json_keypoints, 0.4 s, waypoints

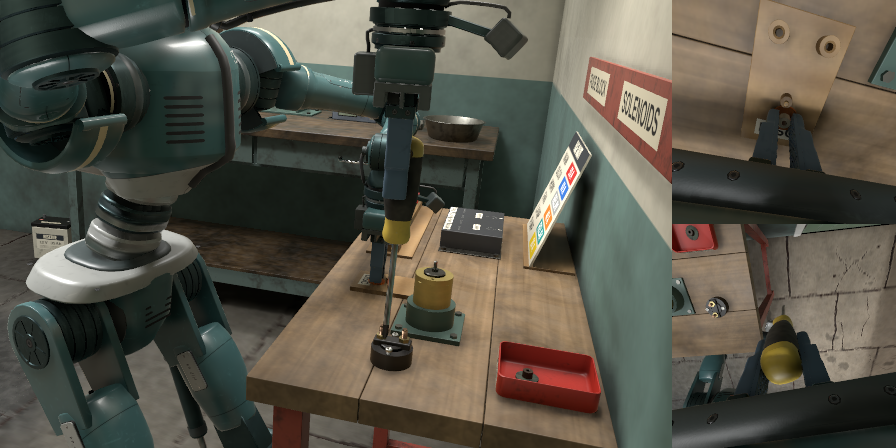R 500 -216 292, 0 1 -100, 33 -94 -1, 29. L 327 199 24, -1 0 -100, 22 -98 0, 13. Base. Camera 705 -766 428, -41 86 -30, 89 45 6
{"right": {"points": [500.9, -216.7, 412.3, 492.3, -192.4, 292.6, 508.6, -238.6, 292.1]}, "left": {"points": [328.6, 198.8, 144.3, 330.4, 182.9, 24.3, 323.3, 214.8, 24.4]}, "base": [0.0, 0.0, 0.000]}

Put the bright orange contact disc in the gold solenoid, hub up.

{"right": {"points": [500.9, -216.5, 412.9, 497.1, -205.9, 293.0, 503.7, -224.8, 292.8]}, "left": {"points": [327.5, 197.6, 157.3, 329.0, 189.1, 37.2, 324.7, 208.6, 37.4]}, "base": [-0.3, 0.1, 0.000]}
